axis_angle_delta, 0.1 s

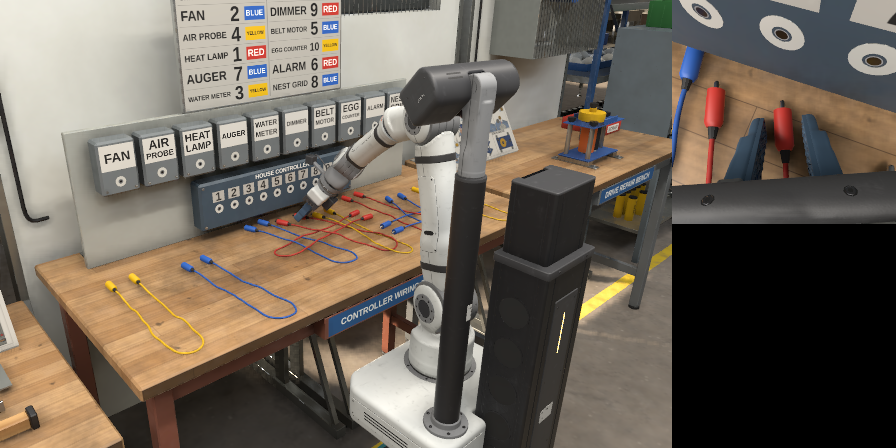R 597 -25 16, 59 26 -77, 41 -91 0, 29. Base. Camera -616 932 661, 68 -61 -40, -67 -75 1

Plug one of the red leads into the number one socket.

position: 0.1 -0.1 -0.2; rotation: -0.57 0.48 -0.67 0.1
base: 0.0 0.0 0.0
